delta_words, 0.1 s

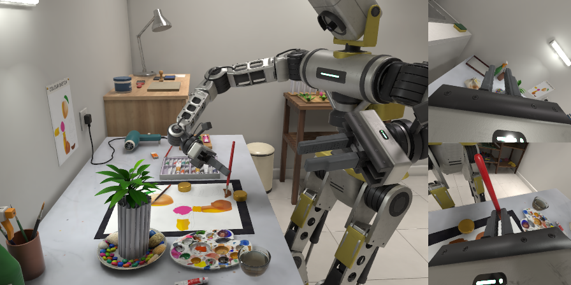R 37 441 965, 77 43 -47, -28 -44 -85, 8. L 140 186 462, -99 10 -13, -16 -47 87, 22. Base. Camera 572, 0 34 94, 100 0 0

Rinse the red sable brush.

R right 9 up 5 near 64 cw 5 close 8 L right 0 B500500500
